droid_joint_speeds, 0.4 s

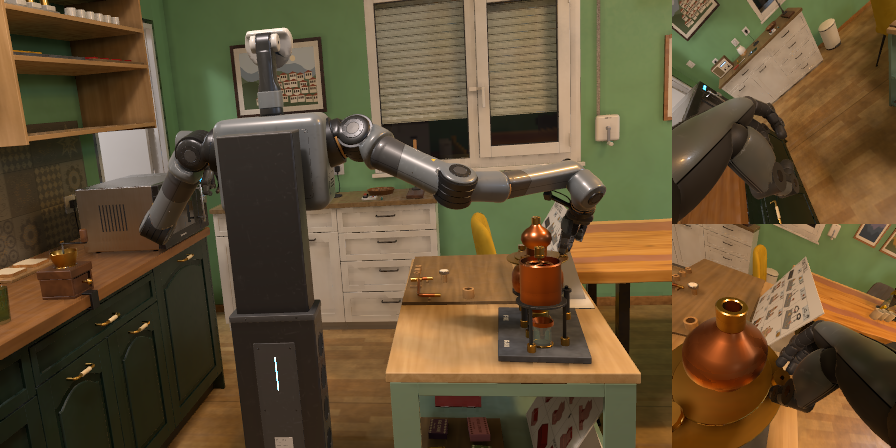R joints -36 53 53 68 97 -72 -40, 180 -757 1008, 10 26 -96, 95 -32 1, 26, tips 17 25 124, 25 68 125, 6 68 124, -13 41 59. L joints 10 37 10 126 39 -97 13, 521 351 1168, 0 0 -100, -100 9 0, 17, tips 17 -23 108, 26 -69 109, 6 -44 75, -13 -40 67. Torso joints 811. Base. Camera -1575 -388 1464, 97 14 -20, 13 -99 -8

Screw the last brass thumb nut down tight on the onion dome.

[0.67, 0.51, -0.40, -1.01, 0.00, -0.83, -1.72, 0.73, 0.000, 0.000, 0.000, 0.000, 0.000, 0.000, 0.000, 0.000, 0.000, 0.000, 0.000, 0.007, 0.00, 0.00, 0.00, 0.00, 0.00, 0.00, 0.00, 0.82, 0.000, 0.000, 0.000, 0.000, 0.000, 0.000, 0.000, 0.000, 0.000, 0.000, 0.000, 0.000, 0.000, 0.000, 0.000, 0.000]
